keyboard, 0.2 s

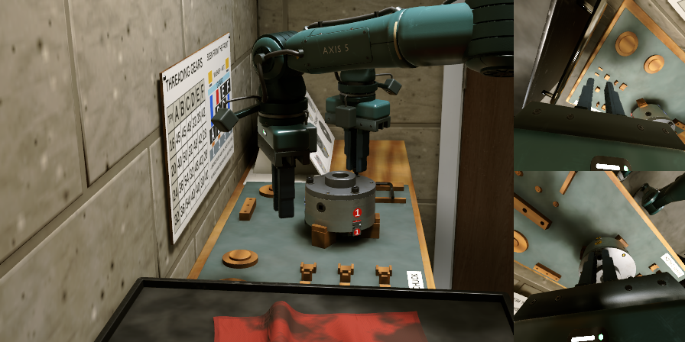R 173 372 1232, 0 100 1, 73 0 -69, 11. L 28 337 924, 0 100 0, -20 0 98, 21. Base. Camera 505, -1 30 96, 100 3 0

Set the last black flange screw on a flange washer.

R> f3 x11
